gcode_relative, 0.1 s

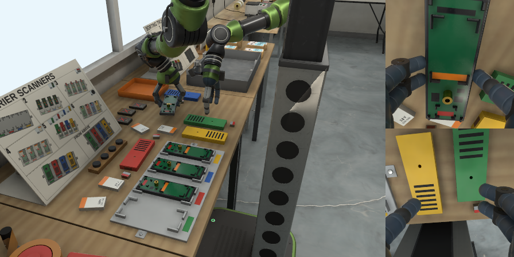R 167 -75 107, 0 0 -100, 0 -100 0, 69, tips 0 -44 145, 12 42 147, -12 42 146. L 355 -138 57, 0 0 -100, -97 -26 0, 54, tips 0 36 145, 12 -35 146, -12 -35 146. Base. Camera -96 915 623, 27 -81 -52, -95 -32 0

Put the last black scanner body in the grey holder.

T1 G91 G1 X-0.3 Y0.2 Z0.1 A0.0 B0.0 C0.0 S68.6
T2 G91 G1 X0.0 Y0.0 Z0.0 A0.0 B0.0 C0.0 S39.2
